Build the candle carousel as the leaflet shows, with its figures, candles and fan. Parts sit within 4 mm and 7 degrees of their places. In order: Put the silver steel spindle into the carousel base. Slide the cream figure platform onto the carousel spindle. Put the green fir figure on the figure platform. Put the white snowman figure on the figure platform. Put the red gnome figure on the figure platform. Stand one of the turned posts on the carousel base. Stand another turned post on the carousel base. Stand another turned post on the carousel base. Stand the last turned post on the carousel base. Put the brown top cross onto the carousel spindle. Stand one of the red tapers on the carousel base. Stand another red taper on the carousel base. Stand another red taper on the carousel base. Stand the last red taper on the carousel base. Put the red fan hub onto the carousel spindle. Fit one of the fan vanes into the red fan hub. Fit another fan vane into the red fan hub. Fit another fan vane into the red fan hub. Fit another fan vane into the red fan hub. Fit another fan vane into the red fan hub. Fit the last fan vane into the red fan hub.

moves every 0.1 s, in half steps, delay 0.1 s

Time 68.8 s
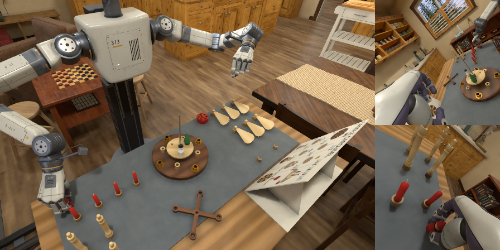C543 R395677339500600500514500401015t515532625i524561625m506562625r490540566l479539560e320600396 L549613449483591463537541583018t517476607i517430608m507456574r490460566l479461559e543616553

R500488500t501508498m500497499r500500497l501500497
R500478500r500500497l500500497
R500470500i499495498r500500497
R500472500r500500497l500501498
R500482500
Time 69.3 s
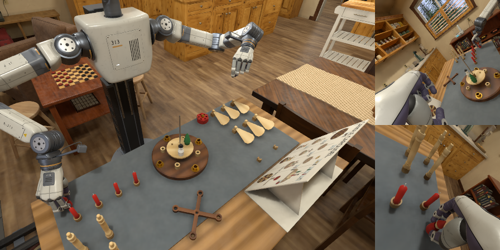C543 R395673339500600500514500401014t515533625i524561626m506562625r490540561l479539555e319599396 L549613449483591463537541583018t517476607i517430608m507456574r490460566l479461559e543616553

Rr500501498l500501499
Rt501508498m500496498l500501499
Rl500501499
Rr499501498l500501499
R512496508500502500500t502509498l500501499
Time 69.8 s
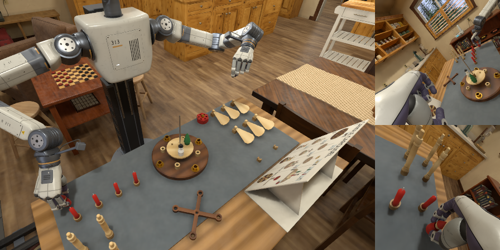C543 R395671339500600500514500401014t515533625i524561625m506562625r490541559l479541553e318598396 L549613449483591463537541583018t517476607i517430608m507456574r490460566l479461559e543616553

R533492522500504500500i499495499
R557488541498504500500t502509497r500501499l500500499e526518478
R577486556498506500500e545530468
R590482563498508500500t501509497i499494498r500501499e556546464
R593482567500508500500
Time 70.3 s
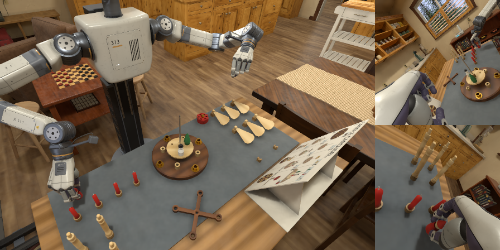C543 R406668346500600499511499401013t515533624i524561626m506562625r490542557l478541552e324602392 L549613449483591463537541584018t517476607i517430608m507456574r490460566l479461559e543616553

R591482567500508500500
R591482567500508500500
R593482567500508500500
R593482567500508500500e612546471
R591482567498508500500
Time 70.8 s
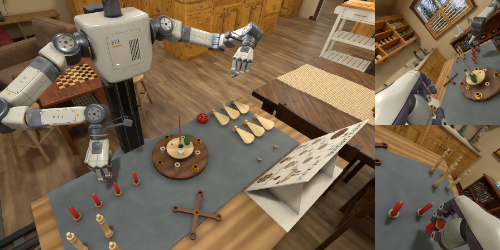C543 R430663364500600499503499400013t515533624i524561626m506562625r490543556l478541551e346617383 L549613449483591463537541584018t517476607i517430608m507456574r490460566l479461559e543616553

R591480567498508500500
R591482567500508502500e629526492
R594484569500506500500e631476481
R596486568500506500500e634430477
R591488567498508500500e634418487
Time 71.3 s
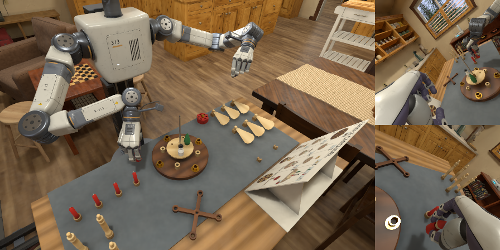C543 R454659382500600498497498400013t515533624i524561626m506562625r490543556l478541551e379622378 L549613449484591463537541584018t517476607i517430608m507456574r490460566l479461559e543616553

R591492567500508500500e632430506
R591496567500508500500e625450523
R584498560500508500500e613456532
R567500550e588458531
R543500532500502500500e555466521
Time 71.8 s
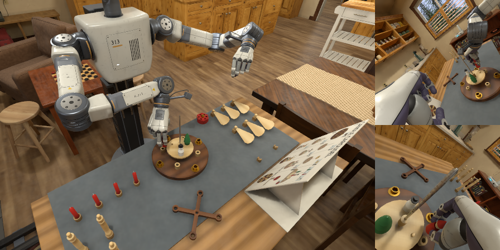C543 R478657399499600497489496401013t515533624i524561626m506562625r490543556l478541551e412606381 L549613449483591463537541584018t517476607i517430608m507456574r490460566l479461559e543616553

R519498514e525486511
Re504494501
hold
hold
R500504500498500500500
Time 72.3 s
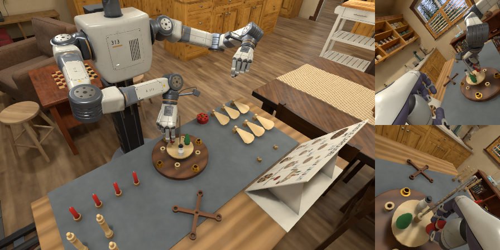C543 R484657403499600497488496401013t515533624i524561626m506562625r490543556l478541551e420601384 L549613449483591463537541583018t517476607i517430608m507456574r490460566l479461559e543616553

R500508500495500503500e511492506
R500508500e511482504
R502504500e509480502
R500510500e504488501
R500514500e504490501
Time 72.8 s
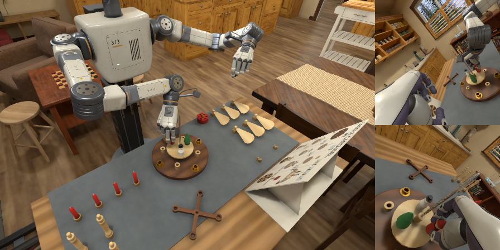C543 R484658403498600494488494401013t515533624i524561626m506562625r490543556l478541551e421598384 L549613449483591463537541583018t517476607i517430608m507456574r490460566l479461559e543616553

R500516498e504488501
R500516500e504488501
L500500500
hold
R500500500
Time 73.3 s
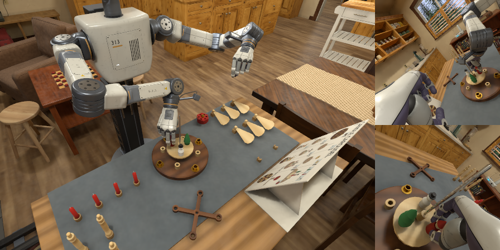C543 R484662403498600494488494401013t515533624i524560626m506562625r490543556l478541551e423596385 L549613449483591463537541583018t517476607i517430608m507456574r490460566l479461559e543616553

hold
hold
R497500495500486500500
R496500491500472500500
R496500489500466500500
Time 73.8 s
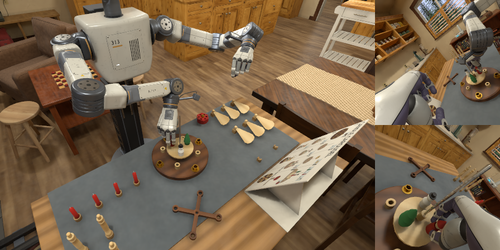C543 R484662403498600494492494401013t515533624i524560626m506562625r490543556l478541551e422596384 L549613449483591463537541583018t517476607i517430608m507456574r490460566l479461559e543616553

R496500489500464500500
R498500488500462500500
R498500488500464500500e466480482
R498500488500464500500e466480484
R500500488500466498500e466482484
